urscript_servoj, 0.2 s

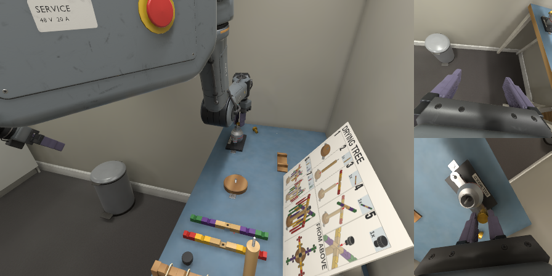R joints 4 9 64 82 -13 -92 33, 252 -644 87, -1 0 -100, 100 9 -1, 25. L joints 36 33 -48 84 -61 -11 -138, 508 85 180, 13 -62 -77, -94 -33 11, 94. Torso joints 681. Camera -340 95 587, 64 -56 -53, -67 -74 -3
servoj([0.0781, 0.1587, 1.1095, 1.4274, -0.2220, -1.6060, 0.5831]) # right
rq_move(188) # right
servoj([0.6275, 0.5844, -0.8443, 1.4693, -1.0732, -0.1952, -2.4100]) # left
rq_move(0) # left
set_torso([0.681])

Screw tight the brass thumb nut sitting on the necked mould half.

servoj([0.0771, 0.1552, 1.0716, 1.4315, -0.0294, -1.6084, 0.8124]) # right
rq_move(201) # right
